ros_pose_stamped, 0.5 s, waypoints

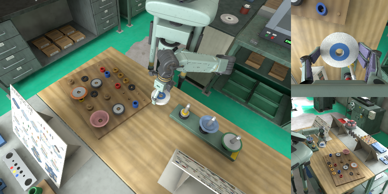R 576 65 157, 1 0 -100, -95 31 -1, 99. Base. Camera 1059 138 835, -54 -17 -82, -37 93 5
pose: {position: {x: 0.5764, y: 0.0651, z: 0.1573}, orientation: {x: -0.588, y: 0.809, z: -0.004, w: 0.001}}
gripper: {position: 0.0987}
base: {forward: 0.0000, left: 0.0000, turn_left: 0.000}

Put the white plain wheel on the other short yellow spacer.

pose: {position: {x: 0.5596, y: 0.2194, z: 0.1597}, orientation: {x: -0.588, y: 0.809, z: -0.011, w: -0.015}}
gripper: {position: 0.0859}
base: {forward: -0.0001, left: -0.0001, turn_left: 0.000}
